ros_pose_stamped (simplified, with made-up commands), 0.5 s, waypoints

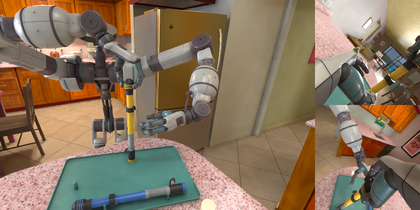R 510 173 401, 1 2 -100, 38 92 2, 36, tips 22 27 153, 31 84 154, 6 85 154. L 549 239 237, -43 -88 -20, -90 43 1, 64, tips 22 -16 153, 30 -100 154, 5 -100 154. Camera 1204 165 585, -91 17 -38, 17 98 2
right_pose: {position: {x: 0.5103, y: 0.1734, z: 0.4010}, orientation: {x: 0.194, y: 0.981, z: 0.010, w: 0.004}}
right_gripper: {position: 0.0364}
right_thumb: {thumb_x: 0.0218, thumb_y: 0.0273, thumb_z: 0.1530}
right_index: {index_x: 0.0307, index_y: 0.0835, index_z: 0.1543}
right_middle: {middle_x: 0.0057, middle_y: 0.0848, middle_z: 0.1540}
left_pose: {position: {x: 0.5486, y: 0.2391, z: 0.2367}, orientation: {x: 0.415, y: -0.656, z: 0.333, w: 0.536}}
left_gripper: {position: 0.0636}
left_thumb: {thumb_x: 0.0217, thumb_y: -0.0157, thumb_z: 0.1529}
left_index: {index_x: 0.0297, index_y: -0.0997, index_z: 0.1543}
left_middle: {middle_x: 0.0054, middle_y: -0.0997, middle_z: 0.1544}

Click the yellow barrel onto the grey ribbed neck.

right_pose: {position: {x: 0.5103, y: 0.1733, z: 0.4050}, orientation: {x: 0.194, y: 0.981, z: 0.010, w: 0.004}}
right_gripper: {position: 0.0676}
right_thumb: {thumb_x: 0.0217, thumb_y: 0.0128, thumb_z: 0.1530}
right_index: {index_x: 0.0295, index_y: 0.1035, index_z: 0.1543}
right_middle: {middle_x: 0.0056, middle_y: 0.1036, middle_z: 0.1541}
left_pose: {position: {x: 0.5647, y: 0.2727, z: 0.2447}, orientation: {x: 0.413, y: -0.656, z: 0.332, w: 0.537}}
left_gripper: {position: 0.0640}
left_thumb: {thumb_x: 0.0218, thumb_y: -0.0156, thumb_z: 0.1529}
left_index: {index_x: 0.0294, index_y: -0.1005, index_z: 0.1542}
left_middle: {middle_x: 0.0055, middle_y: -0.0997, middle_z: 0.1543}
